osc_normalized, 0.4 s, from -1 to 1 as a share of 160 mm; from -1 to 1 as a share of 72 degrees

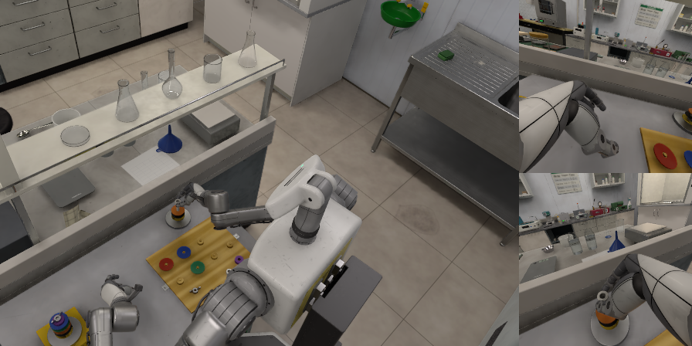R 640 -133 118, 48 47 -74, 69 -73 -1, 9, tips 16 33 134, 17 68 136, 7 47 73, -11 44 64. L 519 232 99, 22 -68 -70, -95 -31 0, 45, tips 12 -9 134, 16 -93 136, 7 -47 81, -11 -43 72. Camera -155 612 1523, 35 -58 -74, -77 -63 13

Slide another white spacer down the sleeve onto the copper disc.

[0.001, 0.000, -0.166, 0.000, 0.000, 0.000, 1.00, 0.000, 0.000, 0.000, 0.000, 0.000, 0.000, 0.000, 0.000, 0.000, 0.000, 0.000, 0.000, 0.000, 0.000, 0.000, 0.000, 0.000, 0.000, 0.14, 0.000, 0.000, 0.000, 0.000, 0.000, 0.000, 0.000, 0.000, 0.000, 0.000, 0.000, 0.000]
